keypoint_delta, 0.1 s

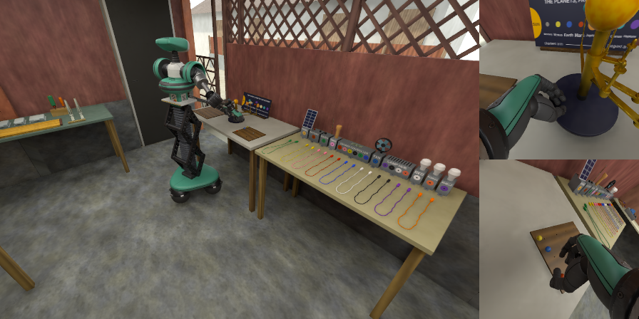R -16 783 1946, 0 100 0, 95 0 -33, 15, tips 17 25 107, 17 66 108, 6 43 74, -10 40 66, -21 39 59. L -108 818 2218, 50 84 -20, -38 0 -93, 6, tips 15 -36 124, 24 -57 125, 6 -57 125, -10 -41 66, -22 -39 60. Base. Camera 1659, -1 53 85, 100 1 0

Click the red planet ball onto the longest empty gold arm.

R489523461503501498494501500t500501499i500498499m500500500r500500500l500500500 L498512501496502495500503504t501500501i500500501m500489505r500500500l500500500 B500500500
